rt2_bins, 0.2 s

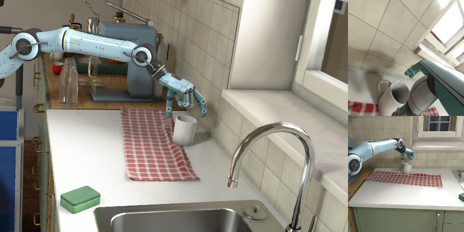R 660 857 121, 11 20 -97, 46 86 23, 108, tips 18 -6 148, 28 119 150, 7 120 149, -12 48 78, -26 46 71. Camera 2249 284 711, -89 30 -34, 28 95 11

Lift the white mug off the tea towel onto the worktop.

0 128 128 115 124 131 128 26 128 133 129 128 127 128 128 127 128 128 128 127 128 128 127
